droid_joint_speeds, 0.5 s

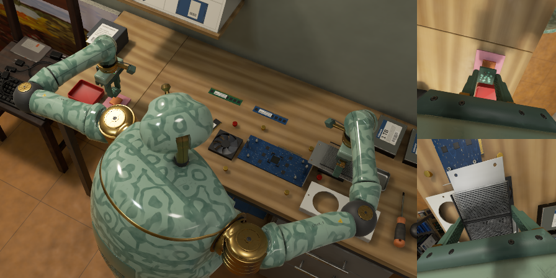R joints 97 31 -80 74 121 -117 -27, 619 -206 106, 0 0 -100, 95 31 0, 98. L joints 115 119 -104 119 119 -108 -36, 272 548 73, 0 -1 -100, -95 -31 0, 35. Torso joints 219. Base. Camera -265 -467 1419, 40 39 -83, 73 -69 2

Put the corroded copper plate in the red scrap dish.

[0.00, 0.00, 0.00, 0.00, 0.00, 0.00, 0.00, 0.22, 0.12, 0.24, 0.03, -0.51, -0.03, -0.10, -0.69, 0.74, 0.000, 0.000, 0.000, 0.000]
